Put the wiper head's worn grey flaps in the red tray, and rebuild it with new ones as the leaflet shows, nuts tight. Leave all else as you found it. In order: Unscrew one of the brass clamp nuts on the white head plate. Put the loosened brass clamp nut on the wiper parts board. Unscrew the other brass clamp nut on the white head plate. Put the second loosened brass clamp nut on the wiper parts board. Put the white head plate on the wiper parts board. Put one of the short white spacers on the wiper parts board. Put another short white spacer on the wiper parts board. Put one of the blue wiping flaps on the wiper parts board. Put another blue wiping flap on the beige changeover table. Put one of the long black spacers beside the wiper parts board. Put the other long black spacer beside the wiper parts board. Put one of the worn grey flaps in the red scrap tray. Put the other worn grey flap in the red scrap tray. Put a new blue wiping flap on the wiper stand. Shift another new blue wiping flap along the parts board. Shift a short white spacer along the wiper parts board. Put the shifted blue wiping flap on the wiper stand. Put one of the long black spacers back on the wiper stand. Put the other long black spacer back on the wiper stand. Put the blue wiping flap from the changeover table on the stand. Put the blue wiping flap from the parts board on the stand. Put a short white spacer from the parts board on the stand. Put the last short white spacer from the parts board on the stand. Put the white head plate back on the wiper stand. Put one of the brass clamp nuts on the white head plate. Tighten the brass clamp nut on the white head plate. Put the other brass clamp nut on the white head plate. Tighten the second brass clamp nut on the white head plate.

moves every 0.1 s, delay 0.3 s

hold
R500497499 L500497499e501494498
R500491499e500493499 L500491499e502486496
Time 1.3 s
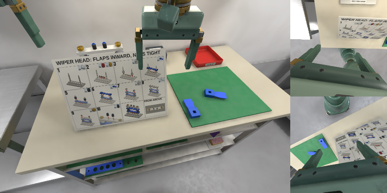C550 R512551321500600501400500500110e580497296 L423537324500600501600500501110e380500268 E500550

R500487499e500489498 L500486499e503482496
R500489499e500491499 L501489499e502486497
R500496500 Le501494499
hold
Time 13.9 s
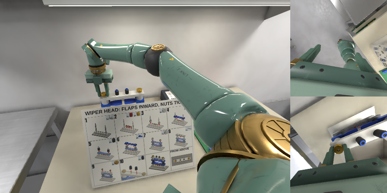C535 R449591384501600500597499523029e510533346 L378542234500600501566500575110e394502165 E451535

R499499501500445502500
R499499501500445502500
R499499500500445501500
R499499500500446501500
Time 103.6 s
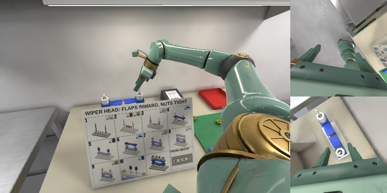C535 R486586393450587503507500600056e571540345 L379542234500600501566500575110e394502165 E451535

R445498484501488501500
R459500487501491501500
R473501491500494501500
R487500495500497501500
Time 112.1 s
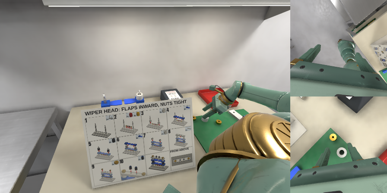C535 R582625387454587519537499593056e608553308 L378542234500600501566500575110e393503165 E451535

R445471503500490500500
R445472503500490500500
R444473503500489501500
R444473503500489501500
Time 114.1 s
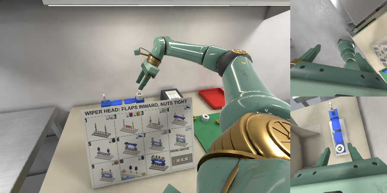C535 R493584393451587490479500598056e569537346 L379542234500600501566500575110e394502165 E451535

R500530499
R500526500
R500518500
R500509500
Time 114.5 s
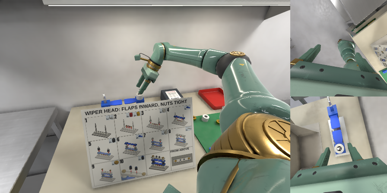C535 R493592393451587490479500598056e569539346 L379542234500600501566500575110e394502165 E451535

hold
hold
R500499499500500500460
R500500499500500500460
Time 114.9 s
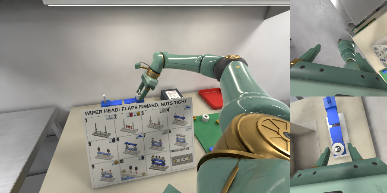C535 R492600393451587490479500598056e568541346 L379542234500600501566500575110e394502165 E451535

R501500500500500500460
R501500500500500500490
R501500500500500500490
R501500500500500500490
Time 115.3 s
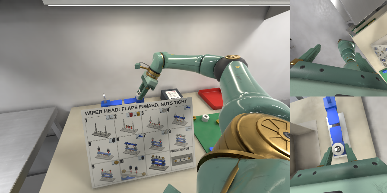C535 R492600393451587490479500598034e568541347 L379542234500600501566500575110e394502165 E451535

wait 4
R501488500
R501476500
R500465500
R501460501
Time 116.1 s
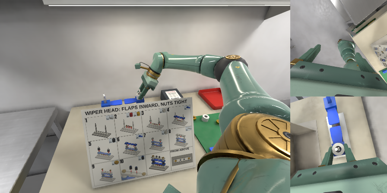C535 R493600393451587489479500598034e568541346 L379542234500600501566500575110e394502165 E451535

R508468500500503500500
R518480500500507500500
R534493501500512500500
R547504501499517500500
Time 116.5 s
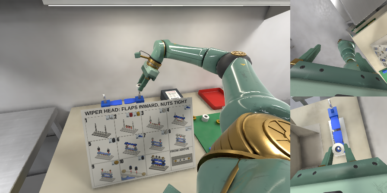C535 R493585393451587490480500598034e569538346 L379542234500600501566500575110e394502165 E451535

R555511501499520500500
R557515502500520500500
R557517502500520500500
R557519502500521500500e532513467
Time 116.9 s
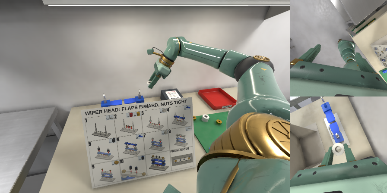C535 R512585394450587502505500600034e585541337 L378542234500600501566500575110e393502165 E451535

R557520501500520500500e528514467
R557521501500520499500e524513468
R557521502500520499500
R556521501500520500500
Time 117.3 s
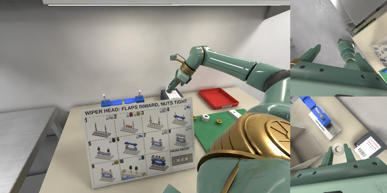C535 R534591394452586516531500595034e597544326 L379541234500600501566500575110e394502165 E451535

R557522501500521500500
R557522501500521500500e512509475
R558522502500520499500e509510478
R557522501500520499500e507509481
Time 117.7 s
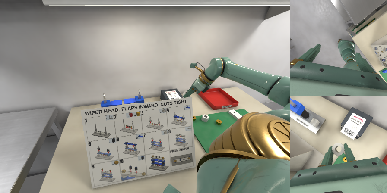C535 R559601395459586529559500581034e606550313 L378542234500600501566500575110e393503165 E451535

R557523501500520500500e505510483
R557523501500520500500e503511486
R555521501500520499500e501511492
R550519500500518499500e500509494
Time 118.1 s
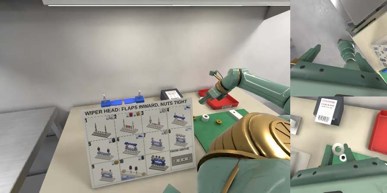C535 R584611395470587540580500560034e611553303 L379542234500600501566500575110e393502165 E451535

R538514500500514500500
R526509500500509500500
R513504500500505499500
hold
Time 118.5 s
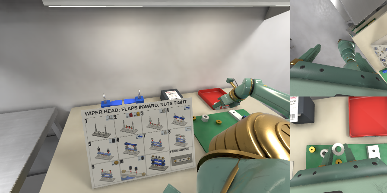C535 R606621395482587546593501535034e611559299 L378542234500600501566500575110e393503165 E451535

R500499500
hold
hold
hold
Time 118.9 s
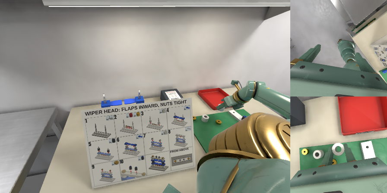C535 R611623395486587548596500529034e611559299 L378542234500600501566500575110e393503165 E451535

R500509500
R500519501
R500525501
R500525501
R500521500
R500515500
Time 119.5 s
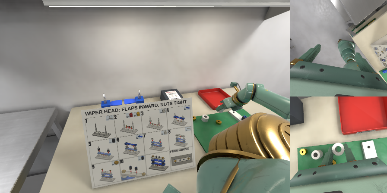C535 R611627395485587547596500529034e610561300 L378542234500600501566500575110e393503165 E451535

R500508499
hold
R500501500500500500500
hold
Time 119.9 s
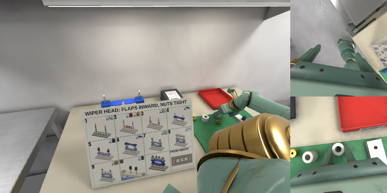C535 R611636395485587547596500530034e608565302 L378542234500600501566500575110e393503165 E451535

R500501500500500500523
hold
R500501500
hold
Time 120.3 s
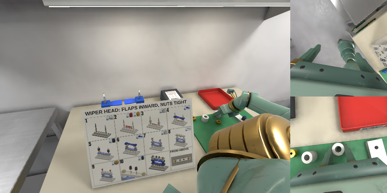C535 R611636395486586548596499530034e608566302 L378542234500600501566500575110e393503165 E451535

hold
hold
R500488500e503496498
R498475499e506491494
R489464498500497500500e508483493
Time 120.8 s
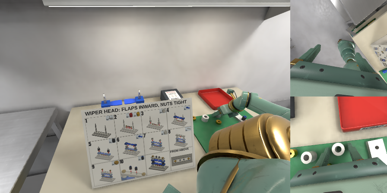C535 R611637395486586548596499530057e608566301 L378542234500600501566500575110e393503165 E451535

R477457498500494500500e508479494
R466454498499491500500e506480497
R459455498499489501500e504481500
R453459497500488501500
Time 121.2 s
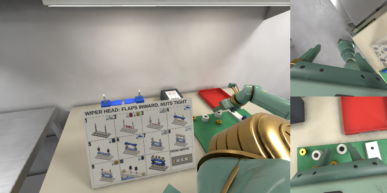C535 R608625395484586548595499532057e610561299 L378542234500600501566500575110e393503165 E451535

R448463496500486500500
R445467496500485500500
R443471496500485501504e495491515
R441475496499485501500e493494518
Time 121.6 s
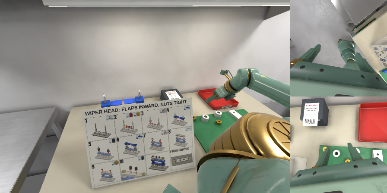C535 R590606394477587544588499547057e613553298 L378542234500600501566500575110e393503165 E451535

R441477496500484500503e491495521
R440479495500484500500
R439482495500484501505
R438484495499484501500
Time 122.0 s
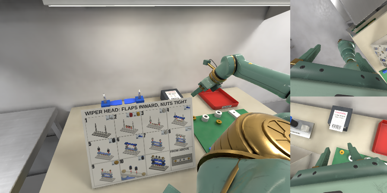C535 R565594393468587538576500565057e611548304 L378542234500600501566500575110e393503165 E451535

R439486495500484500500
R439488494500484500500
R438489494500484501500
R438491494500483501500
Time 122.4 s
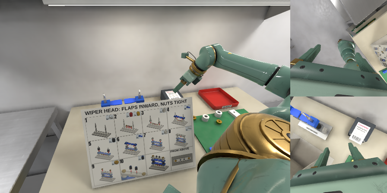C535 R535585391459587528556500583062e603543319 L379541234500600501566500575110e394502165 E451535

R439493495500483501500
R439494495500484500505
R439495495500484500500
R438497494500484501500e455492527
